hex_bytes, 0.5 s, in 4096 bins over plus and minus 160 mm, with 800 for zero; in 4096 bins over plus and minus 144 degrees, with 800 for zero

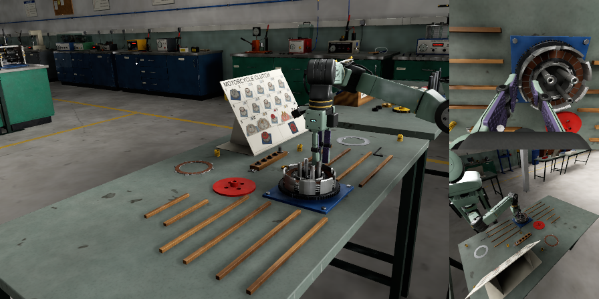R 257 381 1041, 1 100 0, -61 0 -79, 27. Base. Camera 468, -1 31 95, 100 4 0

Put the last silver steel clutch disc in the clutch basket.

8017FE645800800800C66800800800
